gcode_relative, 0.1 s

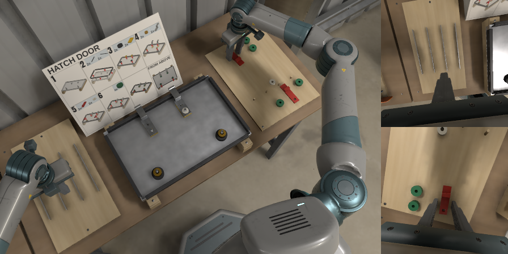R 705 -408 12, 0 0 -100, -14 99 0, 41. L 519 370 137, 0 0 -100, 0 -100 0, 0. Base. Camera 139 155 1169, 31 -20 -93, -53 -85 0

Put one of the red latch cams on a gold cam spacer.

T1 G91 G1 X0.0 Y0.0 Z0.0 A0.0 B0.0 C0.0 S0.7
T2 G91 G1 X0.0 Y0.0 Z0.0 A0.0 B0.0 C0.0 S0.1
